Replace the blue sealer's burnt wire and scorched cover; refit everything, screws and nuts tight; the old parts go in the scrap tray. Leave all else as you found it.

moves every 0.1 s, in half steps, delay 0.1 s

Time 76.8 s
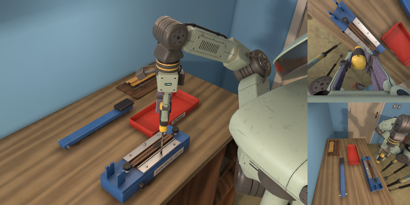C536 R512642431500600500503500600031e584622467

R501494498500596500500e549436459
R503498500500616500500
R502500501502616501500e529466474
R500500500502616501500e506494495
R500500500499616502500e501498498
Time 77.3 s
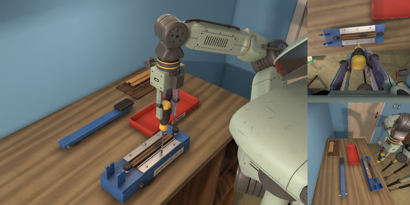C536 R512642431500600501586500551031e592611459

R501500498500616500500e500500500
R501500498500620500500e495504504
R498500499500620500500e497500500
R498498499500620500500e497500500
R500498500500618500500e501496498
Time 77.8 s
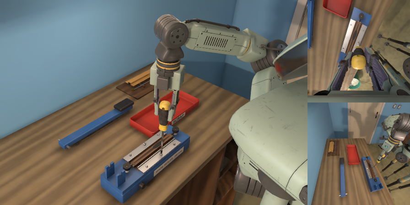C536 R512642431500600500585500447031e592611459

R500500500500618500500e500500500
R500500500500620500500e498504503
R498500499500616500500e499500502
R498500499500616500500e500498500
R498500499500620500500e501498498
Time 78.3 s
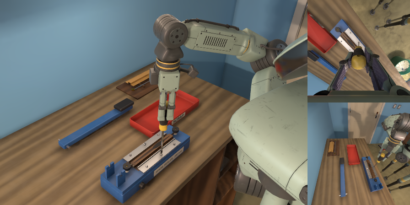C536 R512642431500600500490500400031e592611459

R499500502500616500500e500502500
R499498502500616500500e498504503
R500498500499618502500e502502501
R500500500499618502500e502500501
R500500500500620500500e501498498
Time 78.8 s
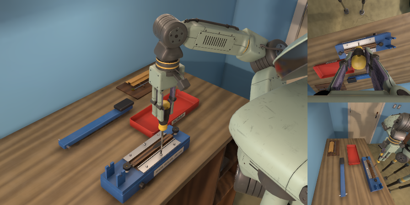C536 R512642431500600500407500463031e592611459

R499502502500610500500e495504504
R499506502500570500500e495510507
R500512500500518500500
R501510498500454500500e486528520
R500504497500406500500e468548534
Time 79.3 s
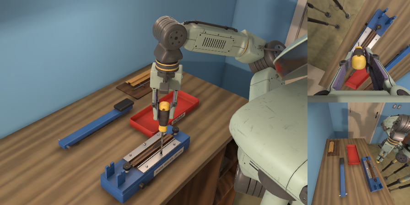C536 R512643431500600500400500500031e590614462

R500504500500384500500e464552533
R500504500498378499500e483528517
R500504500497378500500e495512507
R500504500498380499500e500504503
R500504500498380499500e499504502
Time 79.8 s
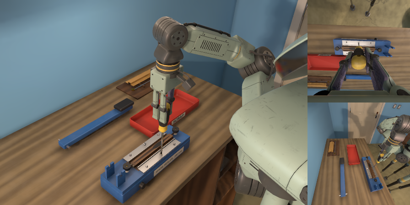C536 R512643431500600501455501411031e585620466

R500504500498380499500e504502501
R501504498500378500500e507498497
R501504498500380500500e504502501
R500504500498380499500e502502501
R499504502498376499500e500504503
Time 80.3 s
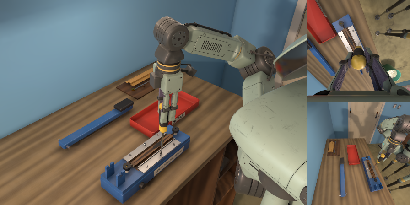C536 R512643431500600501560501420031e586620466

R502504501498378499500e502502501
R502504501498378499500e500506503
R500504500498378499500e502504501
R500504500500380500500e499504502
R500504500500378500500e500500500
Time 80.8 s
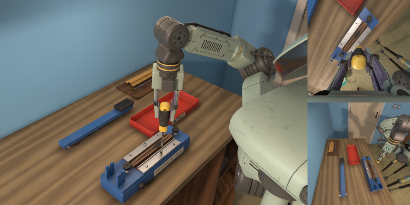C536 R512643431499600500598501519031e586621466

R499504502498380499500e503500500
R499504502498378499500e500502500
R499504502500378500500e498500499
R500504500500380500500e499502502
R499504502500386500500e485520511
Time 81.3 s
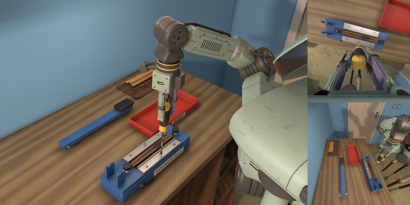C536 R512643431500600500526500597031e586621466

R499504502500428500500
R499504502500472500500
R500504500500494500500
hold
R500502500500500500500
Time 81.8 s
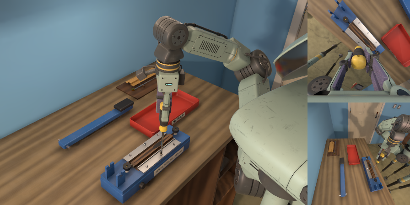C536 R512643431500600500494500600031e583624468

R500496500500508500500
R500490500500522500500e514476488
R500490500500558500500e531454473
R501494498500592500500e545440461
R501498498500608500500
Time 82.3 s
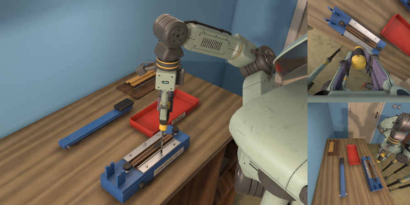C536 R512641431500600500534500594031e589616463

R500500500500610500500e527466475
R502500501500608500500e513486489
R500500500500608500500e506494495
R501500498500608500500e502498497
R501498498500608500500e499502502
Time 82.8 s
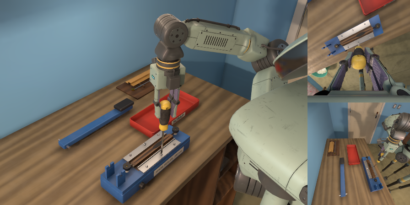C536 R512642431500600500598500520031e593610459

R500498500500610500500e498502503
R498500499500610500500e496502502
R498502499500612500500e496504502
R500500500500610500500e495504504
R500498500500612500500e498502503
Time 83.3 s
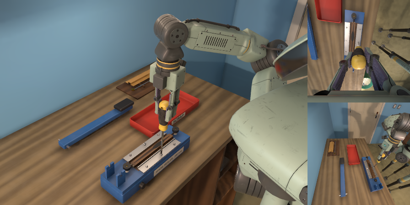C536 R512641431500600500568500427031e592611460

R500500500500608500500e501494496
R498500499500610500500e501494496
R498500499500600500500e497500500
R500506500500566500500e494512508
R500514500e492520514
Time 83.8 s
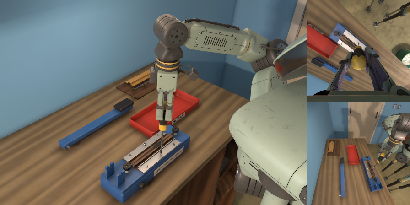C536 R512642431500600500486500401031e592611460

R500510500e495514511
hold
hold
R500504500498474499500
R500504500498448499500
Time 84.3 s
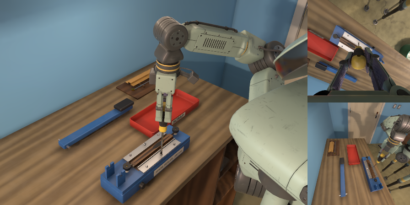C536 R512643431500600501492501400031e590614462

R500504500498436499500
R500504500498434499500e484526516
R500504500498434499500e497510505
R502504501497436500500e503506502
R502504501498434499500e499508504
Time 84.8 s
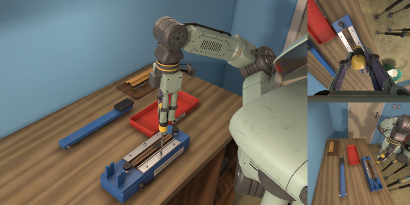C536 R512643431500600501549501413031e586620466

R500504500498434499500e498506503
R500504500498434499500e502502501
R500504500498434499500e507494497
R500504500500434500500e502502501
R500504500500434500500e502504501
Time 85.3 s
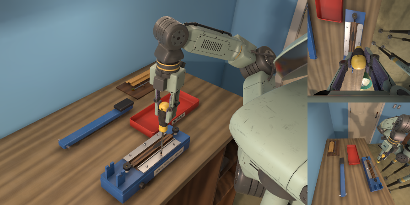C536 R512643431500600500589501455031e586620466

R502504501498434499500e497510505
R502504501498434499500e499504502
R500504500500434500500e505496496
R500504500500434500500e501498498
R499502502498434499500e500500500
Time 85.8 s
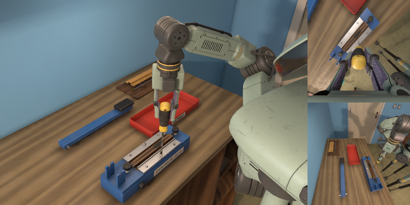C536 R512643431499600500599501514031e586620466

R499502502498436499500e498504503
R500502500500434500500e499504502
R500502500500434500500e500500500
R499502502500436500500e505494496
R499502502500436500500e500500500
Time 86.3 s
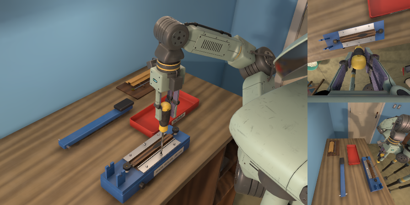C536 R512643431500600500574500567031e586620466

R500502500500436500500e500502500
R500502500500436500500e495506504
R500502500500436500500e499502502
R499502502500436500500e491510506
R499502502500436500500e492510504
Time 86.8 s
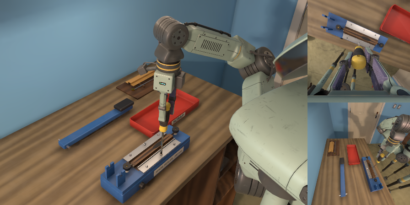C536 R512643431500600500523500597031e585621467

R499502502500440500500e498506503
R500502500500462500500
hold
hold
R502490501500508500500
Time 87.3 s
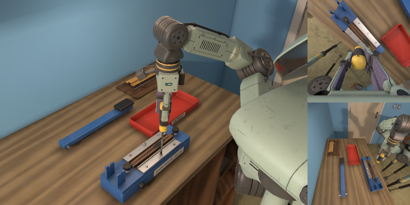C536 R512643431500600500494500600031e584622467

R508478506499520502500
R531484529500540507500e559490483
R554498558503560512500e605506477
R573506577506576516500e624518468
R577506585507584517500e633516452
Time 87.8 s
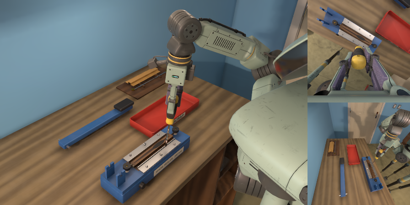C536 R522641442492600503537500593031e604623462

R579508586511582515500e631492424
R582508588512584514500e619486413
R583508587516584512500e593492422
R582508588519584508500e572492431
R580508587518584506500e553486437
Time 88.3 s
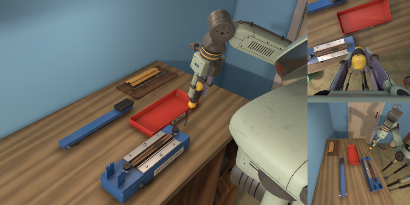C536 R544643466489597523592501540031e632622442

R583508587520584502500e537486448
R583508587522584501500e520488465
R582508588521584498500e504496491
R582512585519584494500e493498507
R580522584519582491500e486498517
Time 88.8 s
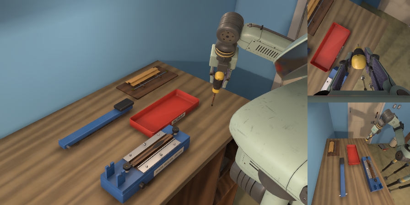C536 R567646489516591539593500463031e637620435

R561548563514564490500e490506517
R540574544510542493500e496504509
R519576521505520496500e502506501
R505562506501506498506e505512503
R496540499e504514505
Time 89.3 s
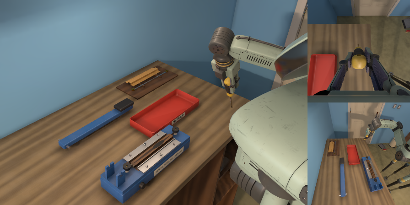C536 R577662500534587537574500433031e637622437

R494524498
R490516490
R483516483499500502500
R477526476
R475532473496500502500
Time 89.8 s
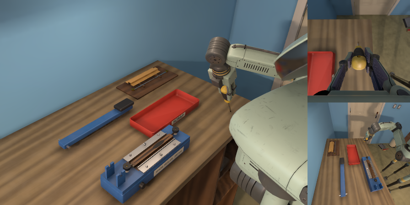C536 R574668496533587537574500433031e636624439

R474540471495500504500
R472548470494500505500
R472556470e494516515
R475560473495500504500e494516515
R479560478495500504500e496522517
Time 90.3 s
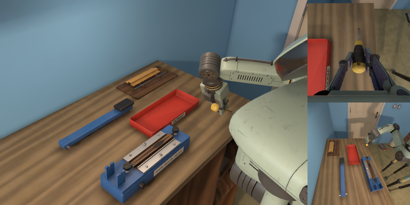C536 R567681488531588535574500433031e635628443

R482560480495500504500e498526516
R488554486497500505500
R491546491
R495536494498500503500
R498528496
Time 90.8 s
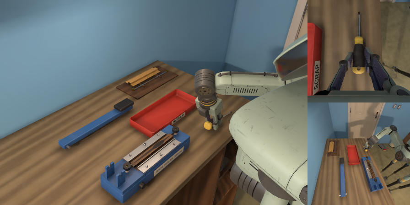C536 R564695485529590533574501433031e634635446

R498514499497500500500
R500504500
hold
hold
R500502500499500502519
hold
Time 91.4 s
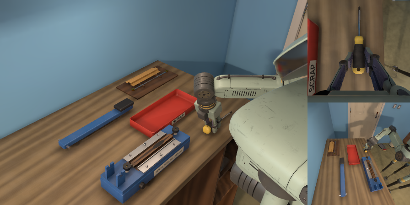C536 R564696485529590532574500433031e634636447

hold
hold
hold
hold
R500482500
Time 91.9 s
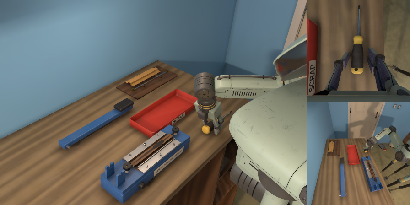C536 R564697485528591531574500433050e635636447

R500452500
R500426500e497462488
R500416500500502500500e495456487
R493422495499518502483e482456497
R484438488497546505500e460456515
